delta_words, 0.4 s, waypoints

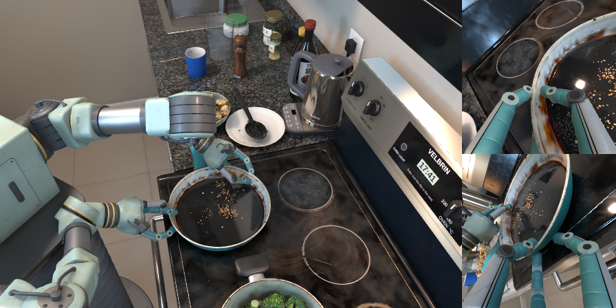R -172 834 588, 78 52 36, -47 85 -23, 28, tips 0 -11 148, 29 18 148, -19 6 149. L 38 837 718, 76 58 -30, -30 -10 -95, 0, tips 0 11 145, 4 -3 146, -6 -3 146. Camera 870, -1 72 70, 100 1 0

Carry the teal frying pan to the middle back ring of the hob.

R left 1 up 6 near 1 tipaway 0 close 16t500516492i501490499m504495498 L up 8 tipaway 0 open 28t500479487i471517473m529516474
